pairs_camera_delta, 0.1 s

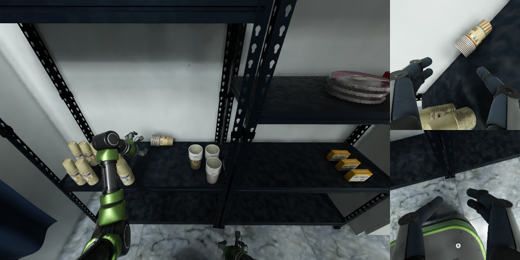R 172 533 689, 12 34 93, 98 9 -16, 44, tips 0 -31 145, 12 30 146, -12 31 146. L -304 70 814, 3 -14 99, 58 81 10, 85, tips 0 52 146, 12 -51 147, -12 -50 146. Base. Head 0 38. Camera 1277, 0 -79 -62

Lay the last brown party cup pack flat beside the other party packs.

R: rotation rx=-0.1 ry=+0.0 rz=+0.0 grip=+1 thumb thumb_x=+0 thumb_y=+0 thumb_z=+0 index index_x=+0 index_y=-1 index_z=+0 middle middle_x=+0 middle_y=+0 middle_z=+0 | L: position x=+13 y=-4 z=+37 rotation rx=-3.5 ry=-3.1 rz=+11.2 grip=+1 thumb thumb_x=+0 thumb_y=+0 thumb_z=+0 index index_x=+0 index_y=+0 index_z=+0 middle middle_x=+0 middle_y=+0 middle_z=+0
